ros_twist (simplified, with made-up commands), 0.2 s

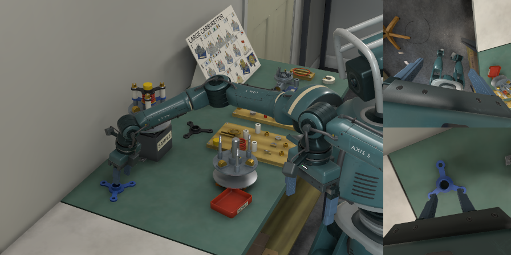R 446 -653 61, 10 -21 -97, -90 -43 0, 48. L 340 93 393, 0 0 -100, 0 -100 0, 110. Base. Camera 1077 812 1198, -45 -73 -52, -84 54 -2

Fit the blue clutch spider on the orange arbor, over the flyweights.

right_twist: {linear: {x: 0.052, y: -0.058, z: -0.034}, angular: {x: -0.05, y: -0.03, z: -0.08}}
right_gripper: {position: 0.048}
left_twist: {linear: {x: 0.000, y: 0.000, z: 0.000}, angular: {x: 0.00, y: 0.00, z: 0.00}}
left_gripper: {position: 0.110}
cmd_vel: {linear: {x: 0.000, y: 0.000}, angular: {z: 0.00}}
